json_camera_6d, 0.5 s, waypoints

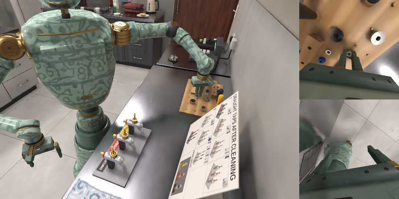R -487 282 821, -3 79 61, -90 25 -35, 110. L 306 -33 1091, -2 79 62, -99 6 -11, 16. Base. Camera 1561, 2 -79 -61
{"right": {"position": [-0.487, 0.282, 0.821], "rotation": [0.431, 0.563, -0.705, -0.902, 0.247, -0.355], "gripper": 0.110}, "left": {"position": [0.306, -0.033, 1.091], "rotation": [0.124, 0.614, -0.779, -0.992, 0.062, -0.109], "gripper": 0.016}, "base": [0.000, 0.000, 0.000]}

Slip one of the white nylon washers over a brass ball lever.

{"right": {"position": [-0.487, 0.282, 0.821], "rotation": [0.431, 0.563, -0.705, -0.902, 0.247, -0.355], "gripper": 0.110}, "left": {"position": [0.302, -0.055, 1.068], "rotation": [0.125, 0.614, -0.779, -0.992, 0.063, -0.109], "gripper": 0.011}, "base": [0.000, 0.000, 0.000]}
